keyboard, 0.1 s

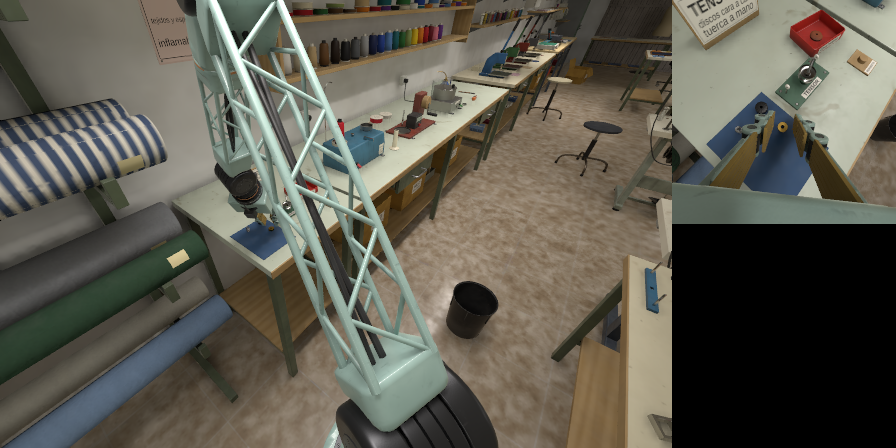R -255 673 866, 5 86 51, 100 0 -9, 38. Camera 1606, 0 62 78, 100 0 0

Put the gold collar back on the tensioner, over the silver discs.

> f2
